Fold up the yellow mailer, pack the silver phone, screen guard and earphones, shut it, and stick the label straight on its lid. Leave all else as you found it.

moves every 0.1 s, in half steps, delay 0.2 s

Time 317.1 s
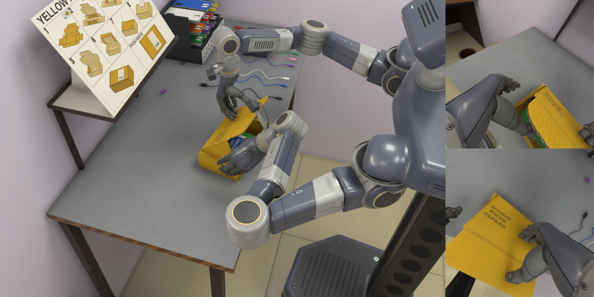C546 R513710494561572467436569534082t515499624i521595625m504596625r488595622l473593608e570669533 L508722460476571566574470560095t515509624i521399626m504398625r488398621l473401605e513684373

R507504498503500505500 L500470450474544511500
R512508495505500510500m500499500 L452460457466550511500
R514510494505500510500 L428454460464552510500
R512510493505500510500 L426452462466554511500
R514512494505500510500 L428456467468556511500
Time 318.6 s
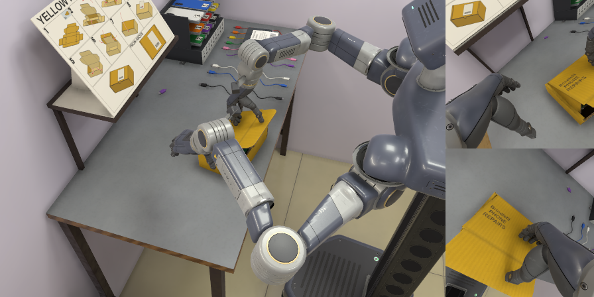C546 R519717491540589479422546542081t515499624i521595625m504595625r488595622l473594608e578671542 L479709447510598515573503432095t515509624i521400626m504398625r488398621l473401605e524675350

R512514495504500509500 L471520542491558510500
R512514495504500509500 L487526552493554508500e469512577
R512514495505500510500 L502528563497548510500e474510576
R510514495505500512500 L515530571500544508500e481516574
R509516496505500512500 L520534575500542506500e483516580
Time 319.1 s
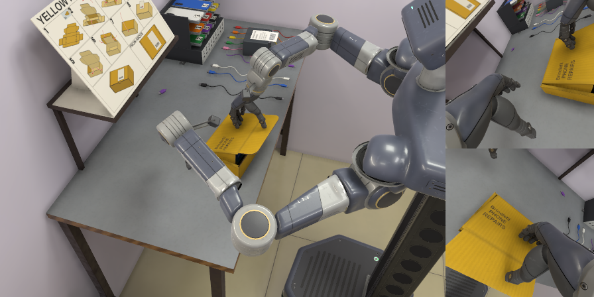C546 R521721490531594484417535544081t515499624i521595625m504595625r488595622l472594608e580671545 L470715458507600502524500403095t515509624i521400626m504398625r488398621l473401605e514681369

R509516496505500510500 L519532576500542508500e488514584
R509516496505500510500 L520534575502542509500e492512585
R509516496505500510500 L520534575502542507500
R507514496505500510500 L521532573500540506500
R507514496505500510500 L525530566500532506500
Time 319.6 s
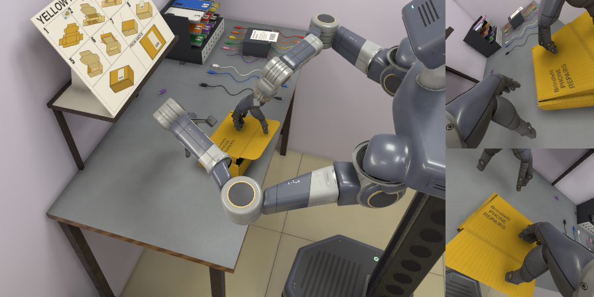C546 R522725489520597489414522546081t515499624i521595625m504595625r488595622l472594608e582672546 L474725478501600501483501402095t515509624i521400626m504398625r488398621l473401605e510685391

R507514498504500509500m500501500 L527526556501522504500
R507514498504500507500 L531522544501512502500
R505514497504500507500m499500501 L534518533
R505514497504500507500m499500501 L532512520e501504504
R505514497506500508500 L529508508
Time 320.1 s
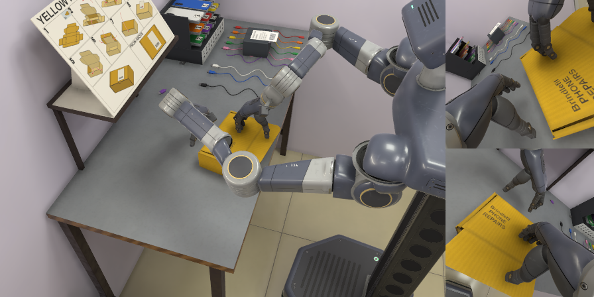C546 R523728489510599494412512547081t515499624i521595625m505595625r488595622l472594608e582673547 L480733496497600501457500410095t515509624i521400626m504398625r488398621l473401605e512687410

R505514497506500508500 L526502497
R505514497504500507500 L524500490
L515500492
hold
hold
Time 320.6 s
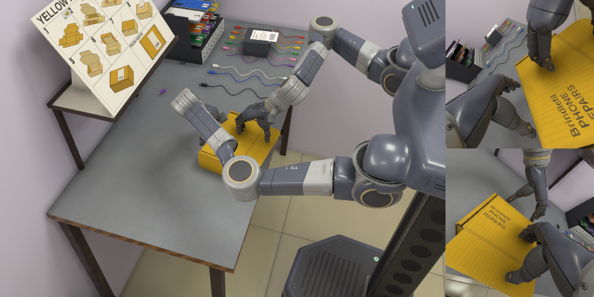C546 R523731488501600499412501547081t515499624i521595625m504595625r488595622l472594607e582674546 L488735498497600502457500410095t515509624i521400626m504398625r488398621l473401605e511689407

hold
hold
L502498501
L504498501
hold
hold
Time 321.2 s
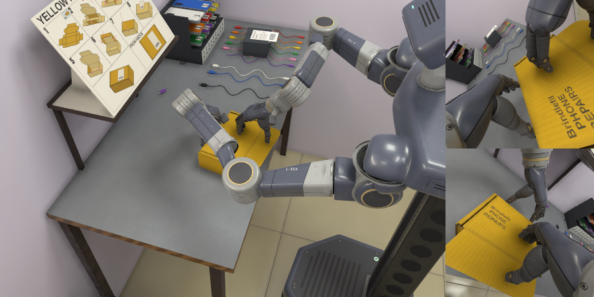C546 R523731488500600500412500547081t515499624i521595625m504595625r488595622l472594607e582674546 L488735497497600502457500410095t514509624i521400626m504398625r488398621l473401605e511689407

Lt501499500
hold
R504508499501500502500
R504514499507500512500m501500501
R506516500510502517500e492502491
R507516498509502519500e493502496 Lt501500500
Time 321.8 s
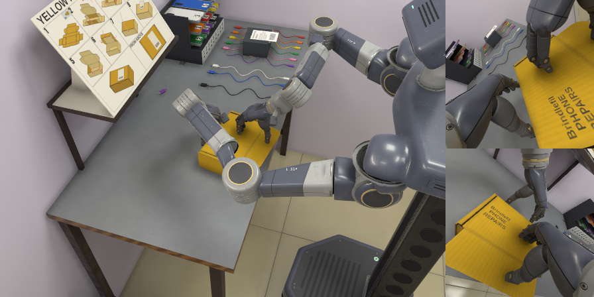C546 R523732488497600501412497547081t515498624i521595625m504595625r488595622l472594607e582674546 L488735498497600502457500410094t515508624i521400626m504398625r488398621l473401605e511689407

R504518499511500520500e490508491 Le502498501
R504520499513500520500e486510490 Lt502500500
R504520499513500520500
R502518499512500522500
R502518501512500522500m499500500
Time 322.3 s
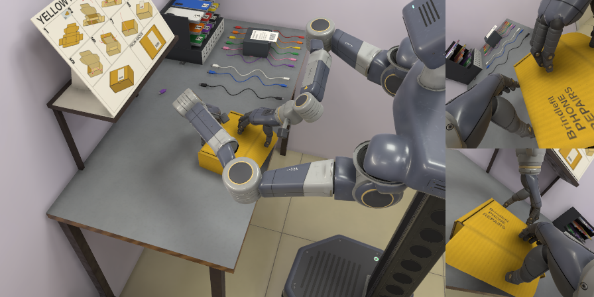C546 R524734488478597512415475546081t515499624i521595625m505595626r488595622l472594607e579674544 L488735498497600502457500410094t515508624i521399626m504398625r488398621l473401605e511689407

R502518501512500522500
R499516502510500517500t501501501
R497512503505500510500m500500499
Rl500502499 Lt502499500
R496512505503502503500t502503501 Lt502498500
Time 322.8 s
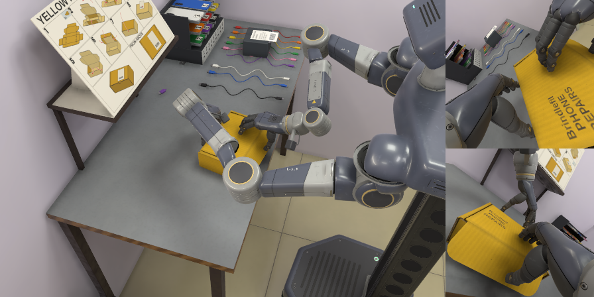C546 R524736488462591519420458542083t514497624i521595625m504595626r488595622l472594607e576678541 L489735497497600502457500410094t515508624i521399626m504398625r488398621l473401605e511689407

Lt503496500
Rt503504501
R496504507499502496500t502509500i500492500m500491500r500492500l500491502e501490502 Lt502498501
R493488508491502481500t501513500i500488500m500488500r500488500l500487502
R491474508486502471500i500488500m500488500r500488500l499488501
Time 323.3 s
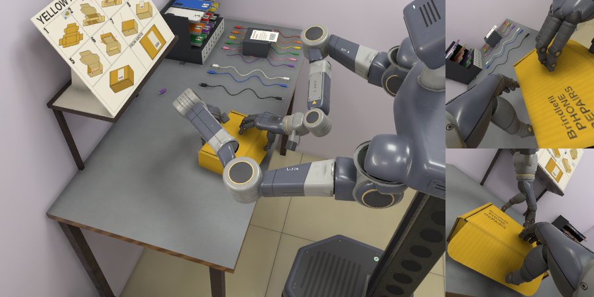C546 R524736488463591519420459543082t514497624i521595625m504595625r488595622l473593608e576678540 L488735497497600502457500410091t516505624i521399626m504398625r488398621l473401605e511689407

R492464506484500470500t500514500i500488500m500488500r500488500
R494454505484498475500t500513500i500488500m500488500r500488500l499494499e525470522
R496448505485498479500t500512500i500488500m500488500r500488500l500491499e522470517
R503444505487496486500t500511500i500488500m500488500r500488500l500489500e526472518
R511440505488492492500t500510500i500489500m500488500r500489500l500493500
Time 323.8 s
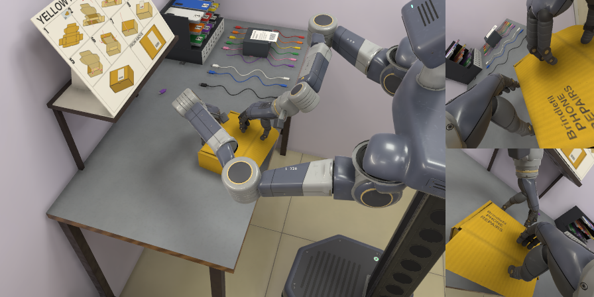C546 R523727489488599506412487547047t515513624i521575626m504576625r488575622l472576609e581672546 L488735498497600502457500410091t516505624i521399626m504398625r488398621l473401605e511689407

R517436505488490499500t500510500i500494500m500495500r500495500l500495500
R522438502489490503500t500510500i500496500m500495500r500496500l500497500
R533452495493492504500t501503499i500496499m500499499
R544468484498496506500t500501500i500499500m500498500e518482509
R554480472502498509500t500501500i500498500
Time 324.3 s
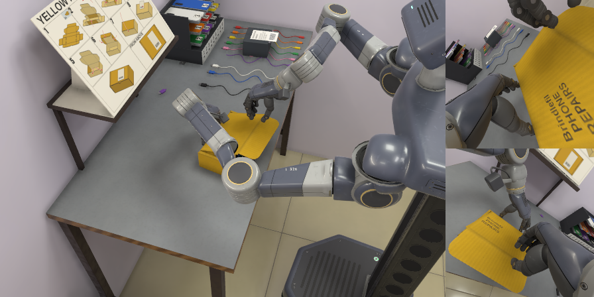C546 R527711490492599494409495541020t515529624i521563626m504564625r488564622l472566609e590666552 L488735498497600502457500410091t516505624i521399626m504398625r488398621l473401605e511689407

R562488466504500509500t500507499i500497499m500499500
R562498466504500509500t500500501i501500500m500500501
R555510470505500512500t500504499i500498499m500498499e479488486
R544526477505500512500t500499501i500503501m500500501e476490481
R532540482507500512500m501500500e468502480
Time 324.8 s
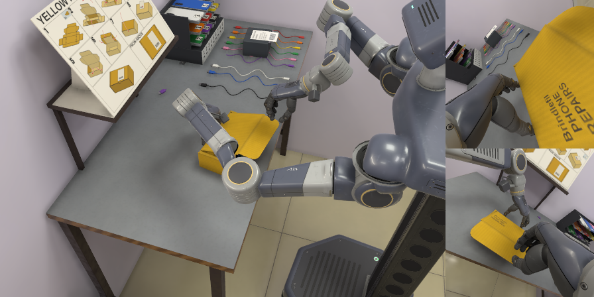C546 R542708482483598496409486539015t515531624i521560625m504563625r488562622l472565609e591662551 L488735498497600502457500410091t516505624i521399626m504398625r488398621l473401605e511689407

R525550484506500514500m500501501
R525554486506500514500
R520542489505500512500
R510518495
hold
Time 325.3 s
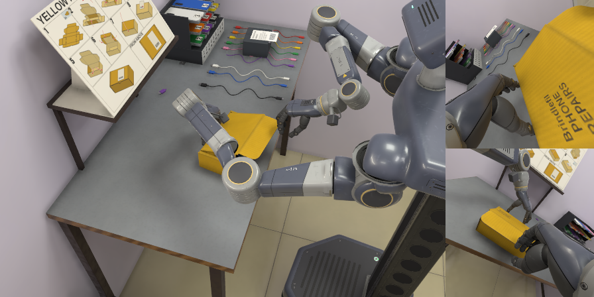C546 R549720478470596501412472538016t515531625i521562626m504563626r488562622l472565609e581664544 L488735498497600502457500410091t516505624i521399626m504398625r488398621l473400605e511689407

hold
R497508503501500502500
R492518506503498505500
R492520506e507500506
R492516506501500502500
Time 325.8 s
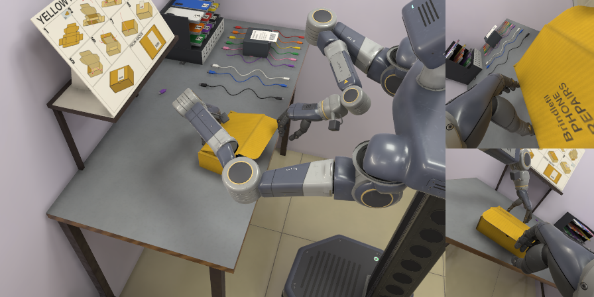C546 R549722479468595502412469537016t515531625i521562626m504563626r488562622l472565609e578665542 L488735498497600502457500410091t516505624i521399626m504398625r488398621l473400605e511689407

R492508506501500502500
R492504506
R490504505
R490502505
Rm500502500
